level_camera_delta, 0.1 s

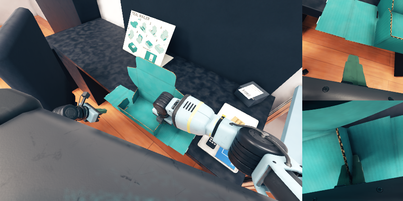R 73 627 333, 9 99 12, 78 0 -63, 3. L -258 600 382, 41 73 54, 80 -2 -60, 0. Base. Head 21 53. Camera 1385, 0 80 60, 100 0 0

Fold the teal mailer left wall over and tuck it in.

R501517497499499500497 L483538535514500490501 B500500500
